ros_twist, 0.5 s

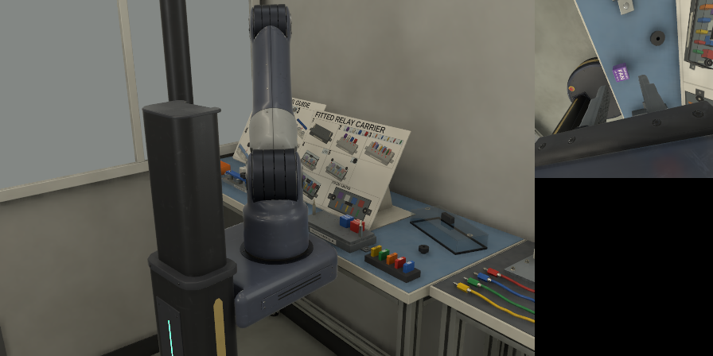R 373 342 119, 0 -1 -100, 99 -13 0, 44. Base. Camera -671 -804 636, 63 71 -32, 74 -67 -3

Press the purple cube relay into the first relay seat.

twist: {linear: {x: -0.018, y: -0.017, z: -0.149}, angular: {x: 0.00, y: 0.00, z: 0.00}}
gripper: {position: 0.044}
cmd_vel: {linear: {x: 0.000, y: 0.000}, angular: {z: 0.000}}
